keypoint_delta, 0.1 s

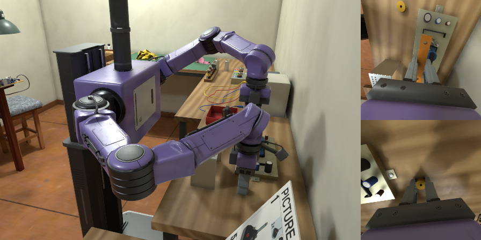R 188 494 641, 0 100 0, -27 0 -96, 24. L 246 378 850, -1 100 0, 97 1 -26, 21. Base. Camera 1329, 1 41 91, 100 -1 0

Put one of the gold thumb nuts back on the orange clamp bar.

R500500500494500477507500523 L526492487493499503512500497 B500500500
